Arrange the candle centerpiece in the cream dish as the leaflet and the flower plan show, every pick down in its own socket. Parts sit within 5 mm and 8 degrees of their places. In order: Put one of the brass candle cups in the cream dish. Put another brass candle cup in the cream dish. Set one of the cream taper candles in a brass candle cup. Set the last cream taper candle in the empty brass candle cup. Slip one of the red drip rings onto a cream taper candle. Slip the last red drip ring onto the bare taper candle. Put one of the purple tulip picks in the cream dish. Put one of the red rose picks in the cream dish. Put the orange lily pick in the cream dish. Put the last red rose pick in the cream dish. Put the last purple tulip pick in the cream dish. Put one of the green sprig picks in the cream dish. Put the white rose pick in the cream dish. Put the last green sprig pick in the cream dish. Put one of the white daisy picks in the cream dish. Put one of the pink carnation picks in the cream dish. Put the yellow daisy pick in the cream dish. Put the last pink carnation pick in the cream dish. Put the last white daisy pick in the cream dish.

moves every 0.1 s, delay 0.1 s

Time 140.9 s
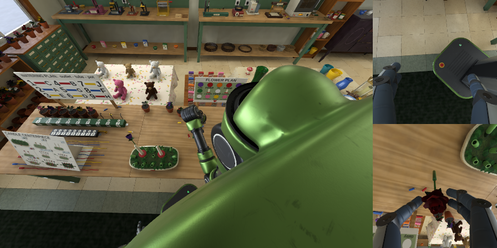C558 R508679356487598515407493465046t500468645i512530647m488532647e534656265 L433775212506589545598503482126t500575645i512426647m488426647e461655203 E458557

R431499498498484502500
R431498498498484502500
R431498498498484503500
R431498498498484503500
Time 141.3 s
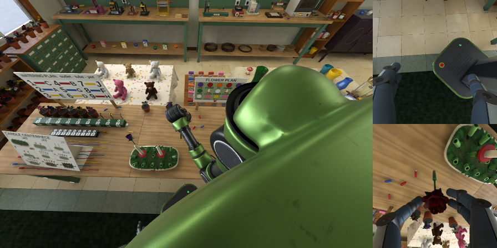C558 R485679356483598510415490448046t500468645i512530647m488532647e529656274 L433775212506589545598503482126t500575645i512426647m488426647e461655203 E458557

R431497497497485502500
R432497497497485501500
R432496496496486501500
R432497495495486501500
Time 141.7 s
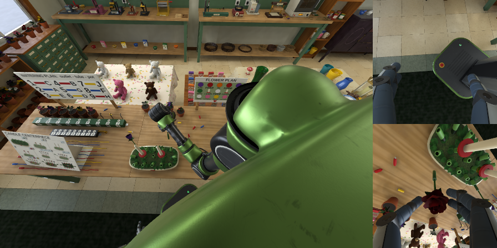C558 R461678356480598503426487434046t500468645i512530647m488532647e518655283 L433775212506589545598503482126t500575645i512426647m488426647e461655203 E458557

R432497494494486500500
R432498493494486499500
R434501491493487498500
R437508488493487497500
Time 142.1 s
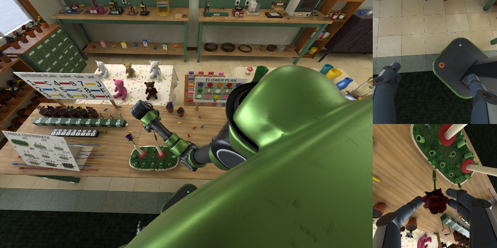C558 R438677354481598493438483424046t500468645i512530647m488532647e504650292 L433775212506589545598503482126t500575645i512426647m488426647e461655203 E458557

R447515485493489497500
R463521484494492498500
R479520487496496499500
R492513492
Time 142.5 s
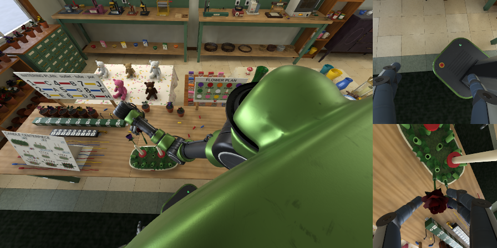C558 R419681350486598483448478418046t500468645i512530647m488532647e490643297 L434775212506589545598503482126t500575645i512426647m488426647e461655203 E458557

R498506496
hold
hold
hold
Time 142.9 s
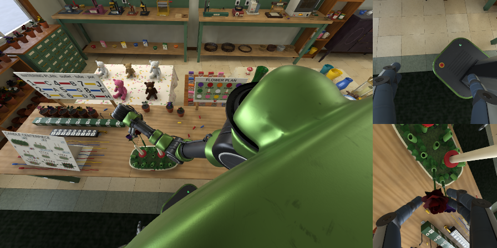C558 R416684349487597481449477417046t500468645i512530647m488532647e489642297 L434775212506589545598503482126t500575645i512426647m488426647e461655203 E458557

hold
R501502497
R501504496501500501500
R501506495
R501506494502500501500
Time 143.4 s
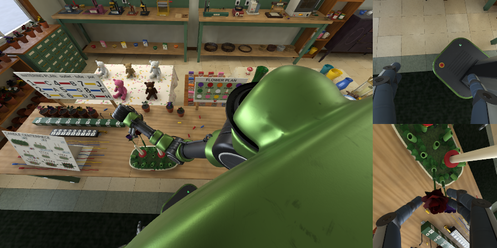C558 R417685348486597481449477417046t500468645i512530647m488532647e490643297 L434775212506589545598503482126t500575645i512426647m488426647e461655203 E458557

R501506495
R501506495
R501507495
R501507495
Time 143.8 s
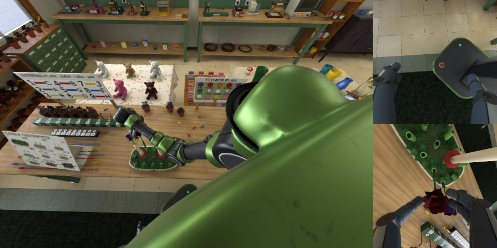C558 R417688347485597483449478417046t500468645i512530647m488532647e491644295 L434775212506589545598503482126t500575645i512426647m488426647e461655203 E458557

R501507495
R501507496
R502507496
R502507496
